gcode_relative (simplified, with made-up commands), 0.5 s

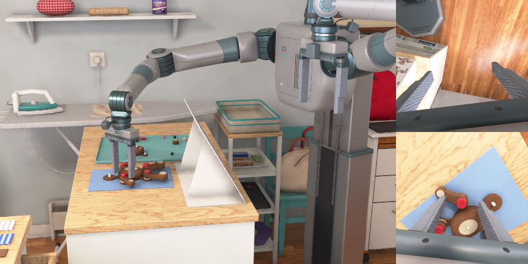R 718 -195 48, 0 0 -100, 37 -93 0, 70. L 407 456 398, 0 0 -100, 0 100 0, 128. Base. Camera 1360 1517 736, -46 -84 -29, -87 48 -1

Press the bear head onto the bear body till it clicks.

T1 G91 G1 X-14.3 Y-24.0 Z29.1 A-0.1 B0.1 C4.4 S70.3
